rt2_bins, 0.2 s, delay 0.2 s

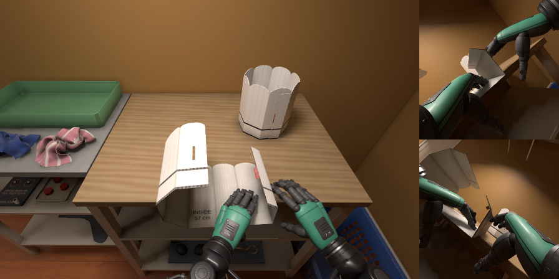R 423 -189 812, 71 39 -59, 52 28 81, 96, tips 15 -12 123, 22 108 123, 4 106 125, -13 107 122, -28 105 102. L 417 -103 771, 58 -34 -74, -64 37 -68, 96, tips 15 12 123, 21 -106 124, 4 -107 125, -13 -107 121, -28 -104 102. Base. Head 0 36. Camera 134 0 1318, 74 0 -67, 0 -100 0

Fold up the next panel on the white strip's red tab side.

0 123 120 122 128 128 128 0 128 128 128 128 127 128 128 128 128 128 128 128 128 128 128 128 128 128 128 128 128 19 128 128 128 128 128 128 128 128 128 128 128 128 128 128 128 128 128 128 128 128
